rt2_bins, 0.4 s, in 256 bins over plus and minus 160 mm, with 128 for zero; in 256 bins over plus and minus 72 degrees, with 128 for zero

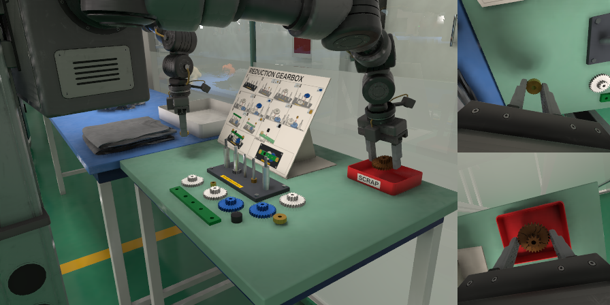R 712 -298 863, 26 -2 -97, -9 -100 0, 62. L 421 234 894, 0 0 -100, -49 -87 0, 28. Base. Camera -143 -775 1220, 56 76 -33, 80 -60 -5

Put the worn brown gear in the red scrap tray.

0 125 128 99 128 129 128 134 128 128 128 128 128 128 255 128 128 128
